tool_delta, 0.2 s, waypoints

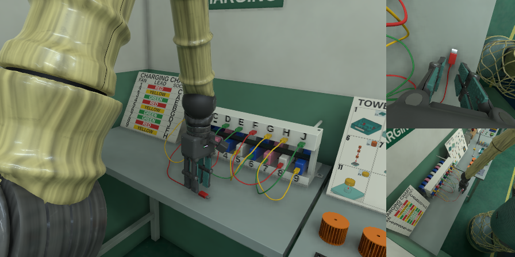R 20 397 649, 0 100 0, -73 0 -68, 31. Base. Camera 435, 1 34 94, 100 -2 0

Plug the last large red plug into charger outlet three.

R501499504500500497496 B500500500
